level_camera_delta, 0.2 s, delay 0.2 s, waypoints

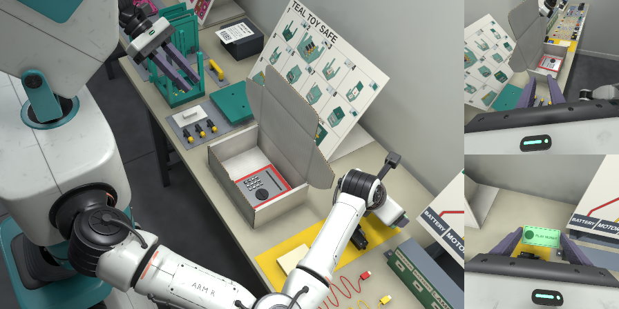R 375 893 553, 49 80 34, 57 0 -82, 99. L -102 758 837, 67 61 -41, -52 0 -86, 30. Base. Camera 1770, 0 78 62, 100 -1 0

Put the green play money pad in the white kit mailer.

R436464451500501500490 L500500500499500500500 B499500500
